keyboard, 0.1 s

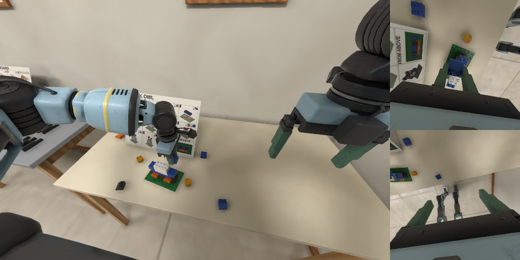R 223 209 164, 0 100 0, 98 0 -19, 110. L -91 432 329, 1 100 1, -22 2 -98, 31. Base. Camera 568, 0 65 76, 100 0 0

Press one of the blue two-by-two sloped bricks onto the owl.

L> a2 f5 s5 e1 x9
